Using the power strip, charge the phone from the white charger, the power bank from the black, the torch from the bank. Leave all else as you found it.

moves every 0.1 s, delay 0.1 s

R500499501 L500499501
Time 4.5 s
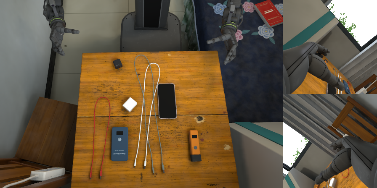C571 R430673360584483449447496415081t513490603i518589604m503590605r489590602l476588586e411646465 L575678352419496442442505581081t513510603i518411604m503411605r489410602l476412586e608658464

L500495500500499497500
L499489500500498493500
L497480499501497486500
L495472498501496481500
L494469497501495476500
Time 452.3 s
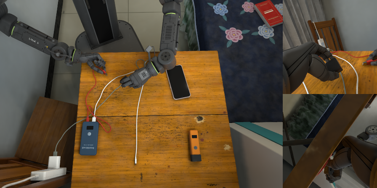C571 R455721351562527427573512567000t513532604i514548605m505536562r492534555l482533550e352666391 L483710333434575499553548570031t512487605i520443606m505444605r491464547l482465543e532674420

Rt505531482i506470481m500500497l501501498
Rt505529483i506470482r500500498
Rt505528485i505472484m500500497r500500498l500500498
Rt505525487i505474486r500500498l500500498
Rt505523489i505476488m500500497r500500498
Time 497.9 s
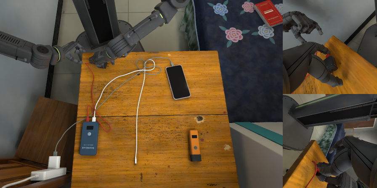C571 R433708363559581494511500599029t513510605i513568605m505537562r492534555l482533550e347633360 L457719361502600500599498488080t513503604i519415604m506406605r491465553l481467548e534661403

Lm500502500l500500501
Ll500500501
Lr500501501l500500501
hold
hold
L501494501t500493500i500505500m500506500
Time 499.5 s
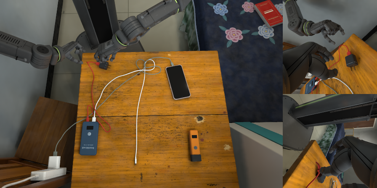C571 R433708363559581494511500599029t513510605i513568605m505537562r492534555l482533550e347633360 L464698353488596474598515510029t513480604i520441605m505436605r492466555l482467549e547658411

L527466479476478516500t500502500i500498500m500501500r499500500l500500501
L526466480475478516500m500499501l500500501
L526467480475478515500t499512503r500500501l500500501
L525467479475478515500
L525468479476479515500
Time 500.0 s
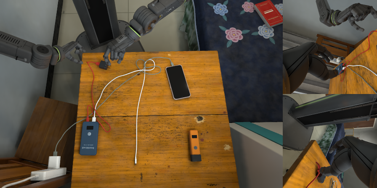C571 R433708363559581494511500599029t513510605i513568605m505537562r492534555l482533550e347633360 L474684343482578441586542529030t513481604i520440605m505439605r492466555l482467550e552662428

L524470480477480515500
L522473482479481513500
L519478486483484511500
L515484489487487508500
L510490494491491505500
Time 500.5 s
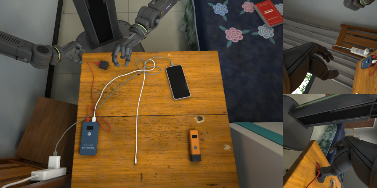C571 R433708363559581494511500599029t513510605i513568605m505537562r492534555l482533550e347633360 L483672334487556418568565533031t513482605i520439605m505439605r492466555l482467550e544673440

hold
hold
L501499500
hold
hold
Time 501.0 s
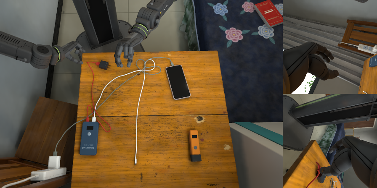C571 R433708363559581494511500599029t513510605i513568605m505537562r492534555l482533550e347633360 L485670333491550414564569534031t513482605i520439605m505439605r492466555l482467550e538677442

Ri500501500
Rt500495501i501507501m499500510
Rt500488501i504514501m498510528
Rt500483499i505518499m499535539
Rt500485498i506513498m500547530
Rm502540514
Rm502523502
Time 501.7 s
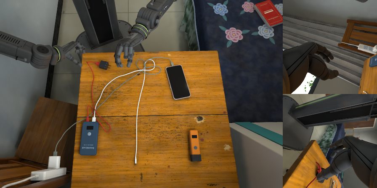C571 R433708363559581494511500599070t512494605i518587605m504567603r492534555l482533550e347633360 L485670333491550414564569534031t513482605i520439605m505439605r492466555l482467550e538677442

hold
hold
Rt500499500
hold
R501500501t500506501i500496501m500498500
R510500499500502499500t500512501i500490501m500492500
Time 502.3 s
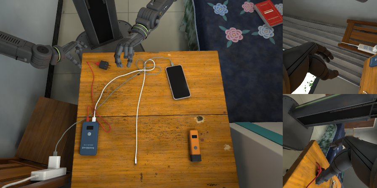C571 R433708363559581494511500599081t512489603i520589604m506589605r492534555l482533550e347633360 L485670333491550414564569534031t513482605i520439605m505439605r492466555l482467550e538677442

R521501496499504498500t500513501i500486501m500488500
R536502491499507498500m500488500e520514486
R549503488499510497500i500497500m500495500e527519482
R555503486499511496500e532521481
R555503486499511496500t500498500i500496500m500496500r500500499
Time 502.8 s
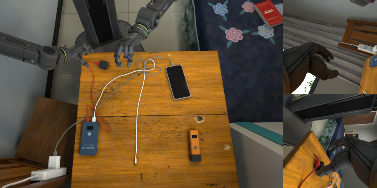C571 R443709360560580490517500599058t512504606i520575606m506576605r492534555l482533550e352637356 L485670333491550414564569534031t513482605i520439605m505439605r492466555l482467550e538677442

R548502488499510496500t500498500i500500499m500498500r499500500
R539502491499508497500t500502500i500501500r500500501
R525501495t501515499i500497500m500495499r500500499l500500499
R513500498t501526497i499489500m500489498r500500497l501500498
Rt500495499i500499500m500501500r500500501l500500501
